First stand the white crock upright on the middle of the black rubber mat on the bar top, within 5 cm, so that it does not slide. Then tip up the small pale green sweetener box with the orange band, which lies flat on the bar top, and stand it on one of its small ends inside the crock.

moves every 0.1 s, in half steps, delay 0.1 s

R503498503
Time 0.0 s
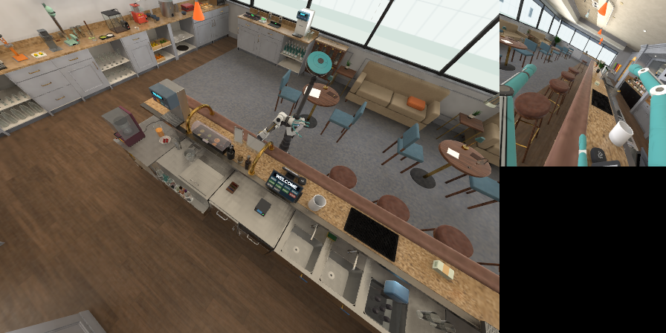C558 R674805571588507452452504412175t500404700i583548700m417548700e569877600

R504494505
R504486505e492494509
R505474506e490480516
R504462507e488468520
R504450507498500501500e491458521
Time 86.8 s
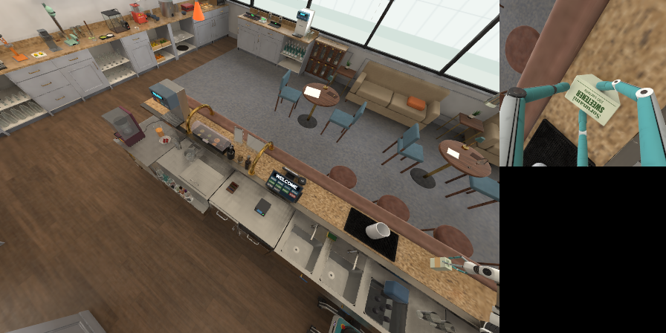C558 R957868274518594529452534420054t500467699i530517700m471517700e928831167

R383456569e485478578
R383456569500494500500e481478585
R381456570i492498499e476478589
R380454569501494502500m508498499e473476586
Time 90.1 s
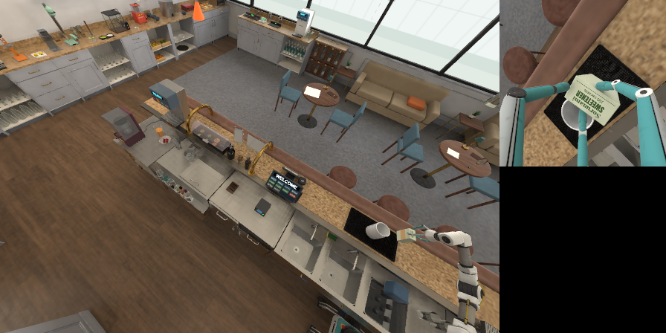C558 R876839323514594531462534414053t500467699i529516699m471517700e897811226

R433496536
R417496547501500502500
R410496551m512497498
R410498551
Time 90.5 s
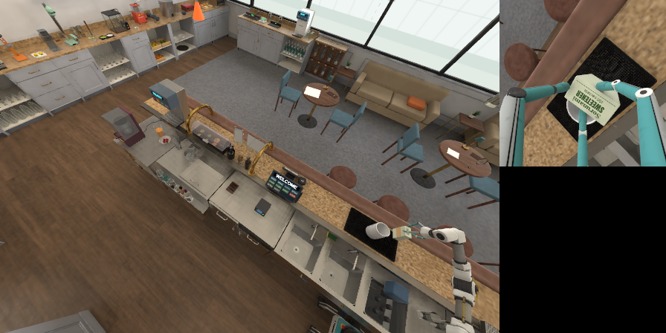C558 R866839329514594531462534414053t500467699i529517699m471517700e889811232

R414498547e411494547
R432506537
R453516525503500500500i489498498
R478534508
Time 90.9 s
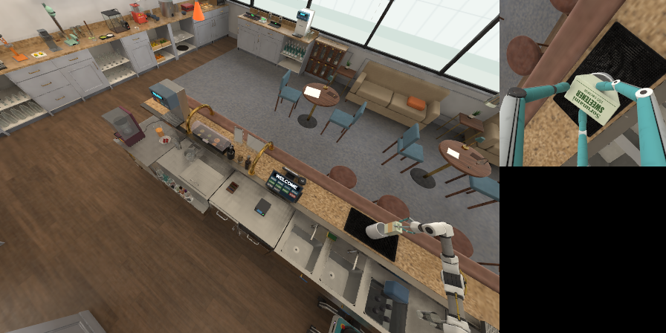C558 R852840338513594531462534414053t500467699i529517699m471516700e875811241

R494550500m512498497
R502566496
R500578497
R500586497
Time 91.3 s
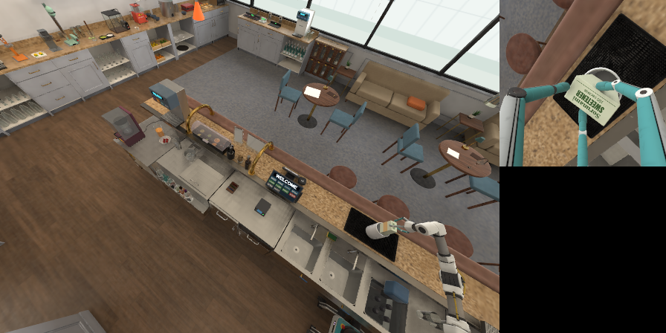C558 R849848340513594532462535414053t500467699i529517700m471516699e875812240

R499588496
R500588494i488498498
R500584494
R500574494
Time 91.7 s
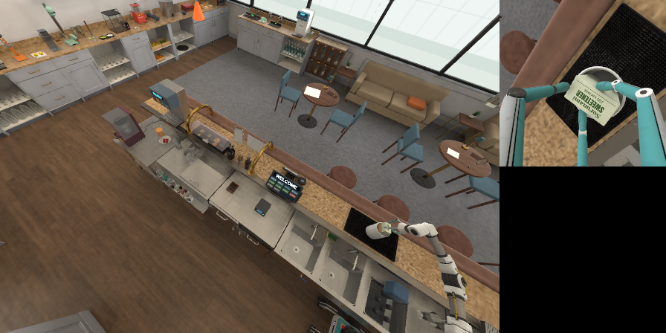C558 R848864340514594532462535415053t500467699i529517700m471516699e880813238

R502562496m512498498
R500546494
R500534494t500497500i491500498m509499498
R500520494t500495500i492501498m508500498
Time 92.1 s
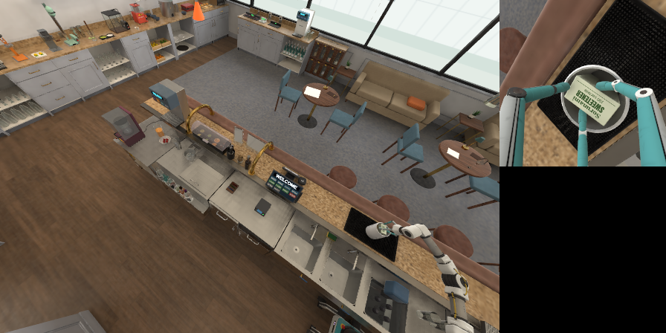C558 R849876340513594532462535415053t500467699i529517700m471516699e882814237

R500512494t500496500i493501498m507501498
Ri494500498
Rm506500499
Ri494499499m505500499
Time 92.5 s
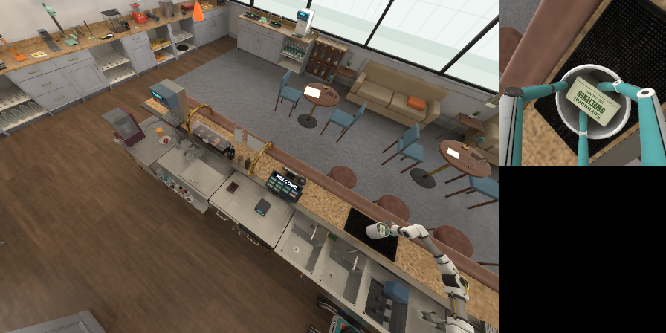C558 R849879340513594532462535414058t500463699i529519699m471518699e882814237

R500496497i495499499
Rm504500499
Ri496499499
Ri496499500m503499500
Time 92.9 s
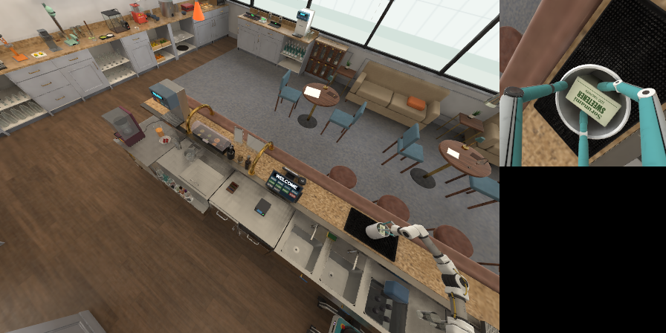C558 R849880340513594532462535414059t500463699i530519699m471519699e882814237

Ri497499500
Rt500498500i499499500m501499500
R500492494t500497500i501501500m499500500
R500486494i502501500m498501500
R500468494t500497500i503501500m498501500
R500452494t500499500i503501500m498501500
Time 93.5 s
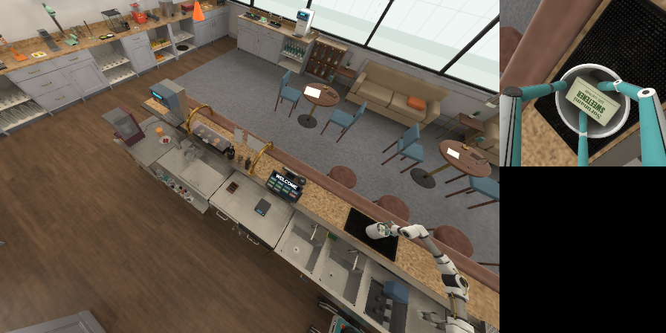C558 R849879340513594532462535414062t500461699i531519699m468519699e882814237

R499430490t500494500i508503500m493503500
R498416483t500492500i510505500m490505500
R498404467
R497400450
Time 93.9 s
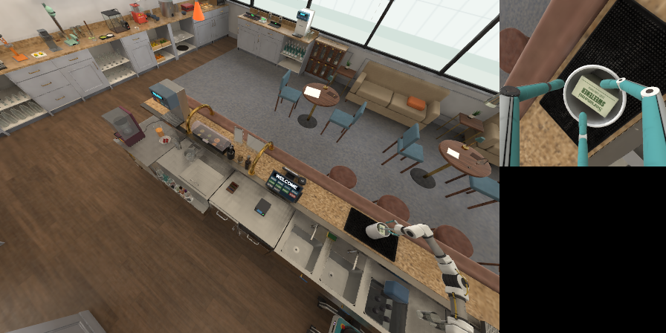C558 R849869340513594532462535414076t500455699i538522699m462522699e882813237

R498402436e519494492
R495410430e521496487
R496430440e513500494
R496450456e509500495
